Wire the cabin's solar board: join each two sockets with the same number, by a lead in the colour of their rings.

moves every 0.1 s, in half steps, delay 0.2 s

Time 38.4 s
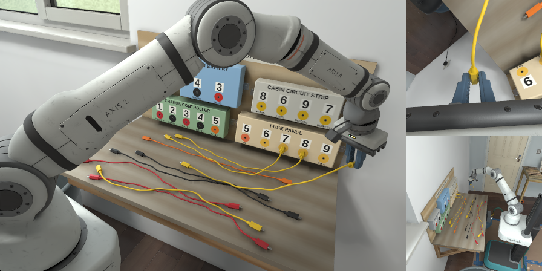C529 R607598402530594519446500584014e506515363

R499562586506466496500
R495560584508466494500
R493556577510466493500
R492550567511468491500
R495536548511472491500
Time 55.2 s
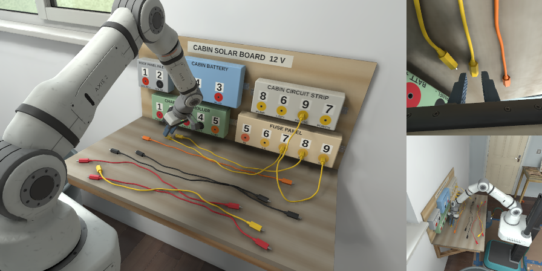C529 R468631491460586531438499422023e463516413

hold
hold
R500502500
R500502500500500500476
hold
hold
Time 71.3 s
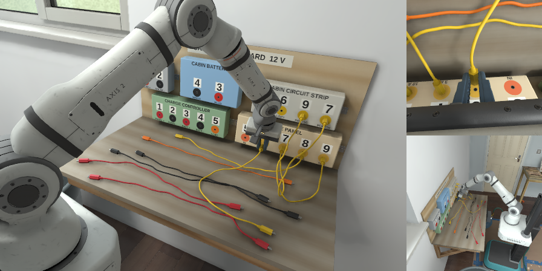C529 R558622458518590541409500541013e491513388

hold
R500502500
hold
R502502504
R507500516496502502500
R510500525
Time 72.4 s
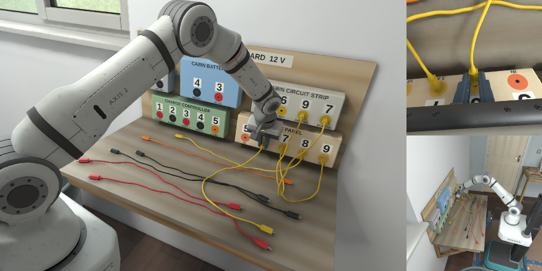C529 R560622463518591538410499544013e492517391

R514504531
R516504531506500496500
R512504525
R505504512
R500504502
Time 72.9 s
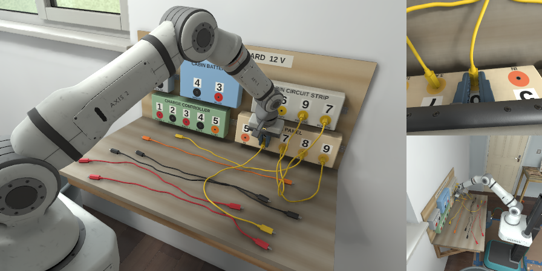C529 R561622465517592536410499543013e493520393

R500504500
hold
hold
R500502502500500500511
hold
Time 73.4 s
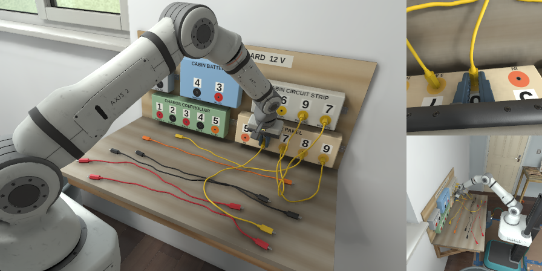C529 R561622465519590539410500543013e492518392

hold
hold
R500496498500506500500
R500486494500518500500
R497478486500528500500
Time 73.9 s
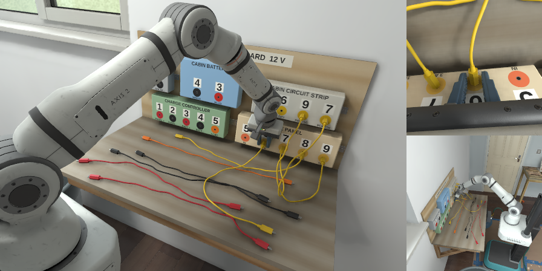C529 R561622465519590539410500544024e492518392

R490472471500536500500
R481472451500538500500
R476472435500538500500
R471474422498538500500
R470476412498538500500
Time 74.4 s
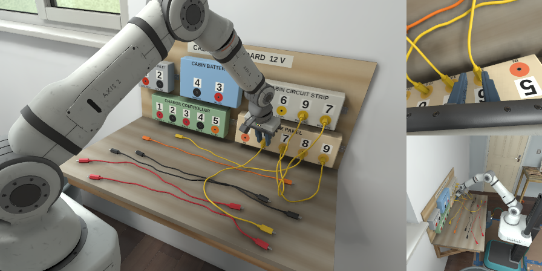C529 R559615457529590532426500568024e487510389

R468480406498538500500
R468484400500538502500
R471490396500538502500
R477496389498540500500
R481502391498540500500
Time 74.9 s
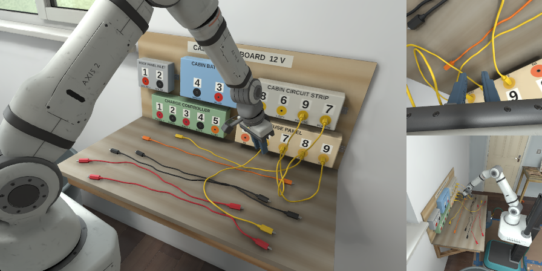C529 R551609432538590520454499589024e477495378

R487510393498540500500
R491516394498538500500
R496524400498538502500
R498528406500540502500
R498534412500540500500
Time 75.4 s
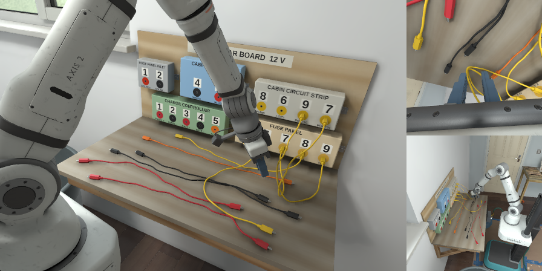C529 R548611403542590505488500599024e473488368

R499536418498538500500
R501538428498538500500
R502542440500538500500
R501542452500538500500
R502536464498536500500
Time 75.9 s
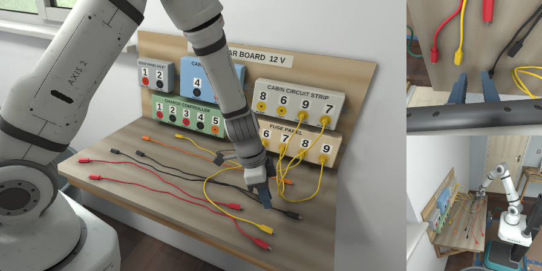C529 R548620381541591490523500597024e478489364

R501528478498532500500
R499518488500524500500
R498508494500512500500
hold
hold
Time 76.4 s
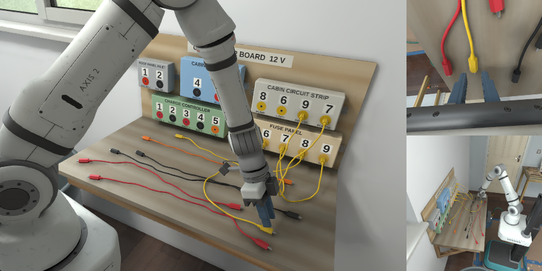C529 R549627374536591479549500587024e485495365

R502518502500500500500
R502532502
R500536500
R500530500
R498518500
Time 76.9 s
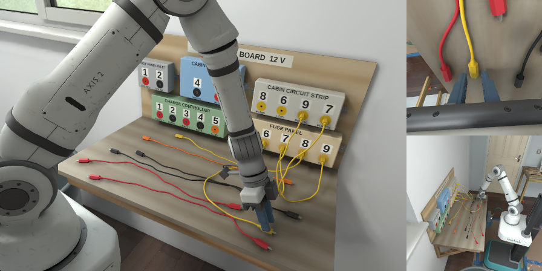C529 R549632374536591479549501587024e487497367

R500508500
hold
hold
R500502500500500500476
hold
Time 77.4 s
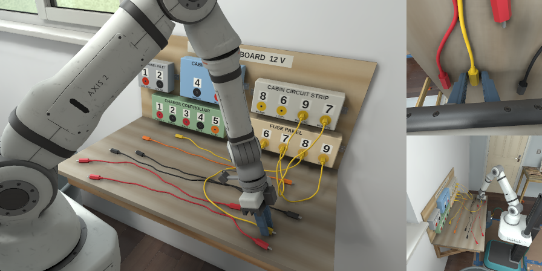C529 R549635374536591479549501587024e490499368

hold
hold
R500498500
R500488500500488500500
R502476502500476500500
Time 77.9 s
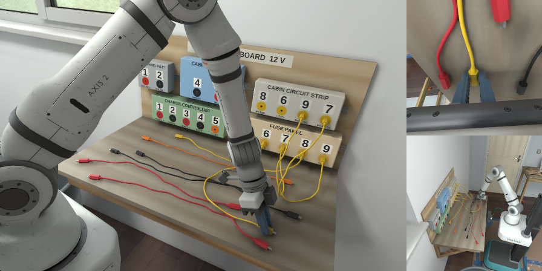C529 R549635374536591479549501587014e490500368

R506454500502468500500
R510434497502466500500
R514416495500464500500
R516406499500464500500
R520402503500466500500
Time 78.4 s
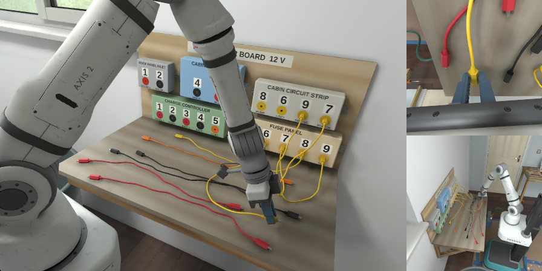C529 R550623374540591489526500596014e483492362

R521402509500466500500
R521404517500464500500
R522408527500464500500
R523416541500464500500
R522426555500464500500
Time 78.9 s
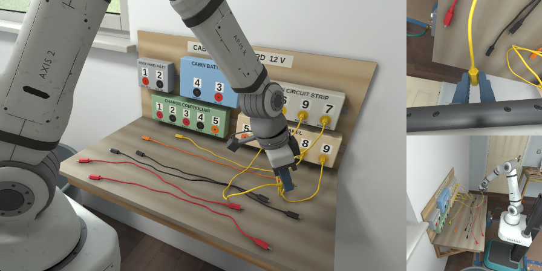C529 R555596377542591502495500600014e468481352

R523440575500462500500
R524450593500464500500
R525462603500464502500
R523474609502464500500
R521484611502464500500
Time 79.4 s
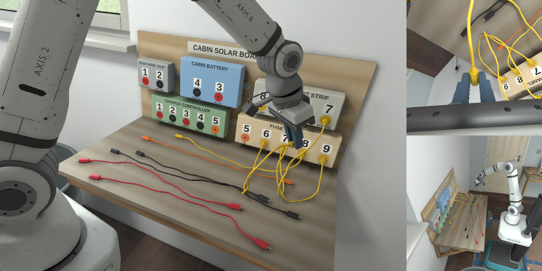C529 R561578396539591515463501593014e464479353

R517494613500464500500
R515502613500464500500
R513508611502464500500
R513516611502466500500
R513526609502466500500
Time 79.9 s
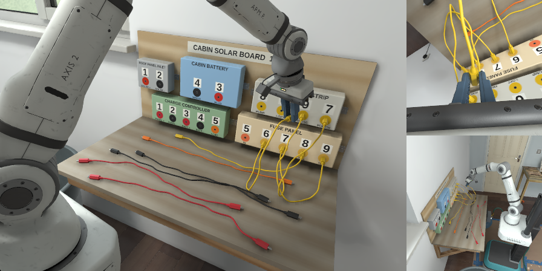C529 R565575426531591527434500575014e473486364

R510538600502464500500
R505546586502464500500
R504542564502470500500
R503532542502476500500
R501518520502486498500
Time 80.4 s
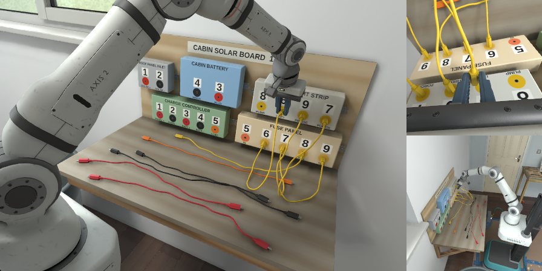C529 R567584452520591536413500550014e484499378

R498506504500494500500
hold
R500502498500500500500
hold
R500500500
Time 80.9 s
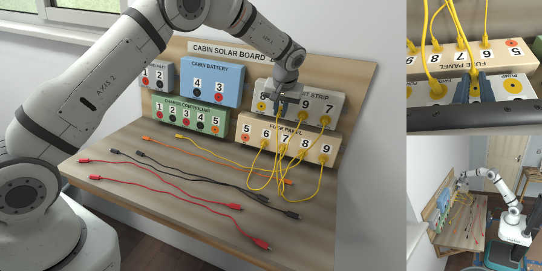C529 R567587456517591538409500542014e487504381

hold
hold
hold
R502502504
R505502512498500500500
R507502516
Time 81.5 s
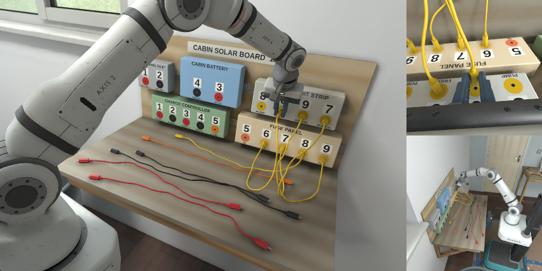C529 R567587456517591538409500542014e487504381

R507500518
R509500519
R514502529
R516504533
R516504533
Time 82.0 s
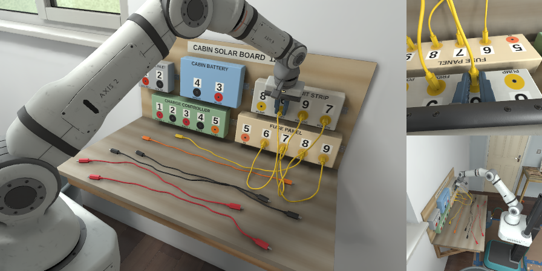C529 R569587459517592536409500542014e489508384

R514504531
R512504525
R505504510
R498504496
R496504494
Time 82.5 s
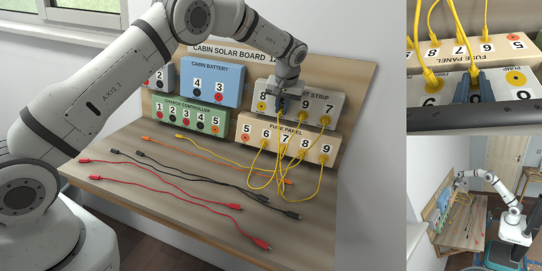C529 R569587461516592535409500543014e490511386

hold
hold
R500500498500500500500
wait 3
R498500498500500500520
hold
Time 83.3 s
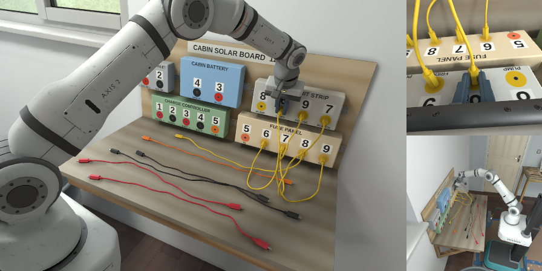C529 R569587461518591538409500542014e489508384

hold
R500502500
hold
R498494496502492500500
R494480492504484500500
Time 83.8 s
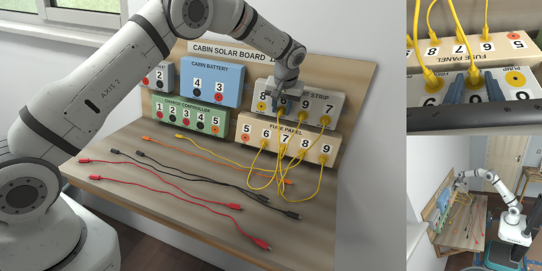C529 R569587461518591538409500542034e489508384

R476468494504478500500
R456462499506474498500
R434472506506474498500
R422492509506474500500
R415514515506474500500
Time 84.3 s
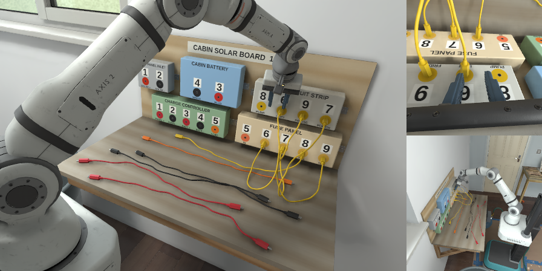C529 R563580460512589544403500526034e486503381

R411528522506474500500
R408536528506474500500
R406544532506474500500
R406548536506474500500
R406552538506474502500
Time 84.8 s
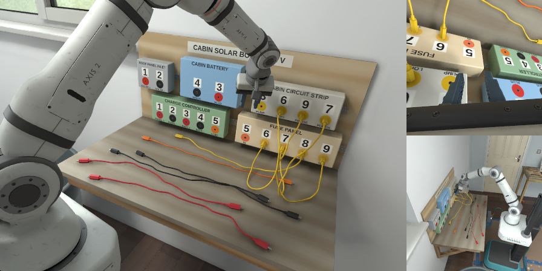C529 R539585465501587550400500502034e477495380

R406554538506474502500
R406554540506476502500
R406554542508476501500
R408554542508474501500
R413556544506474504500
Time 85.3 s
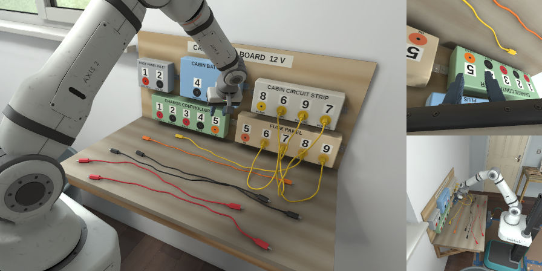C529 R513599475488584554402500478034e471496386

R415558546506474504500
R421560545506474502500
R427560545506474502500
R437558542506474504500
R446558536506474504500
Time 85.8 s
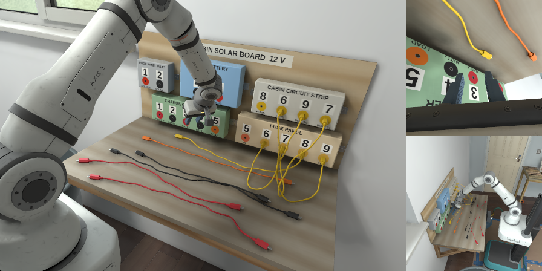C529 R490614487473580554411500455034e469503398

R462550526504478504500
R475536518504482504500
R487520509504488502500
hold
hold
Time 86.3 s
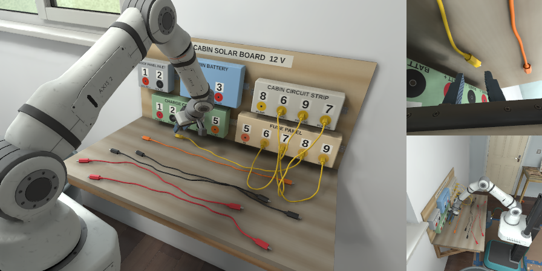C529 R479627494460577550422500438034e470515409

hold
R502518500
R500532502500498500500
R500538502
R500530502
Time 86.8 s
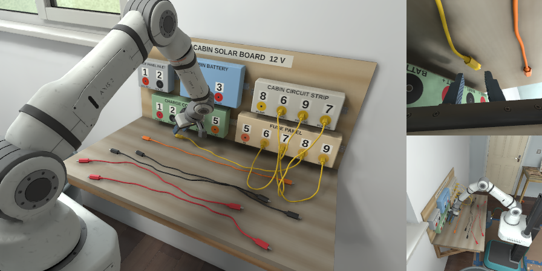C529 R479629494459577550422500437034e470517410

R500518500
hold
hold
hold
R500502498500500500466
hold
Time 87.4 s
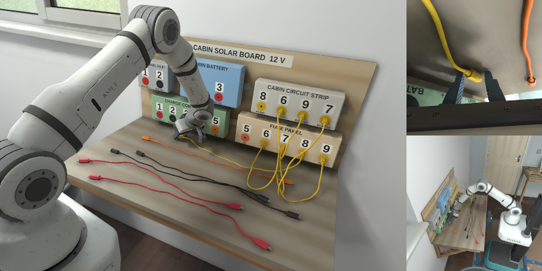C529 R479634495459576550423500436034e472521412

hold
hold
hold
hold
R500496502500502500500
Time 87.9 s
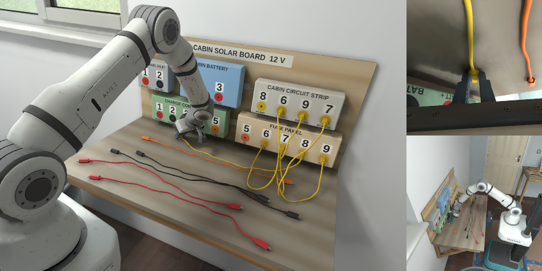C529 R479634495459576550423500436014e472521412

R500484502500508500500
R503468488500514500500
R508450463500516500500
R514442439500516500500
R517440423498516500500
R518450411498516500500
